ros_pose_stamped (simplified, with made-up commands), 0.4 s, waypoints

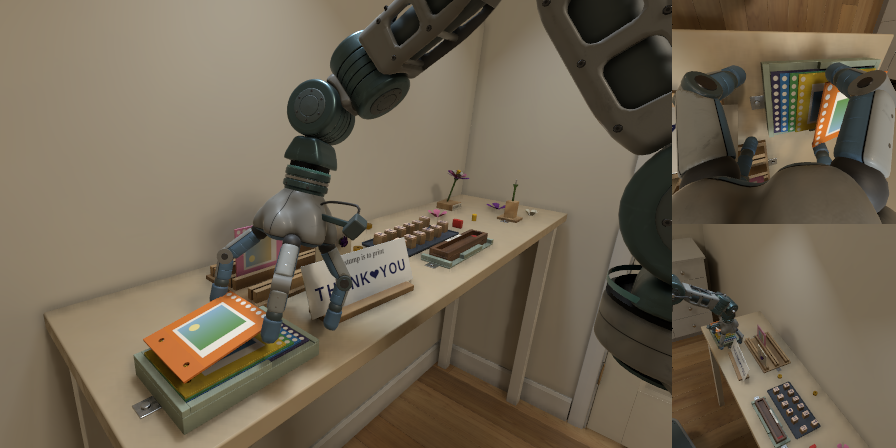R 618 65 852, 7 27 -96, 84 51 20, 134, tips 0 -74 158, 79 0 157, 0 79 157, -74 0 158. Base. Camera 330 420 1106, 47 -83 -29, -86 -51 4
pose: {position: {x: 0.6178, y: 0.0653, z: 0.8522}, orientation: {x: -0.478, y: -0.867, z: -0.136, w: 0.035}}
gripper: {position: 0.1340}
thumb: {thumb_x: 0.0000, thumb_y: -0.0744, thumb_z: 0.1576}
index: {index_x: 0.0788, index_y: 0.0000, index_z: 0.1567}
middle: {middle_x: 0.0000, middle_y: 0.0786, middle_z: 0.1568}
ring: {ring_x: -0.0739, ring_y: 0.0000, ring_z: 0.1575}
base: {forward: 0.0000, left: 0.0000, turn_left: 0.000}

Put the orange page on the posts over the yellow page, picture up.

pose: {position: {x: 0.6170, y: 0.0656, z: 0.8474}, orientation: {x: -0.478, y: -0.868, z: -0.134, w: 0.033}}
gripper: {position: 0.1195}
thumb: {thumb_x: 0.0000, thumb_y: -0.0746, thumb_z: 0.1576}
index: {index_x: 0.0288, index_y: 0.0000, index_z: 0.1537}
middle: {middle_x: 0.0000, middle_y: 0.0287, middle_z: 0.1537}
ring: {ring_x: -0.0742, ring_y: 0.0000, ring_z: 0.1575}
